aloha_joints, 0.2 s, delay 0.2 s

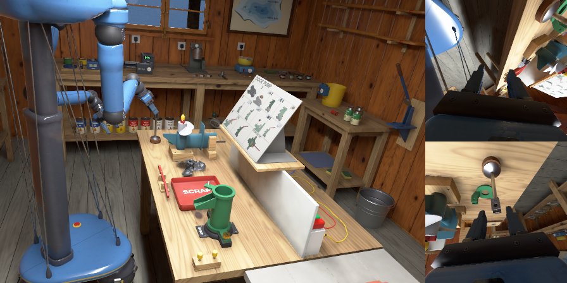R joints -35 0 113 -27 -90 47, 483 -57 984, 55 -17 -82, 30 96 0, 44. L joints 1 -27 110 49 -82 -150, 282 54 881, 9 -75 -66, 58 -50 64, 50. Torso joints 777. Base. Camera -779 -1391 1623, 75 53 -40, 61 -78 11
[0.024, -0.463, 1.925, 0.856, -1.430, -2.620, 0.54, -0.610, -0.003, 1.971, -0.471, -1.564, 0.816, 0.46, 0.777, 0.000, 0.000, 0.000]

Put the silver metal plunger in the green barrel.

[0.023, -0.464, 1.926, 0.856, -1.430, -2.621, 0.54, -0.574, 0.007, 1.862, -0.456, -1.465, 0.829, 0.04, 0.777, 0.000, 0.000, 0.000]
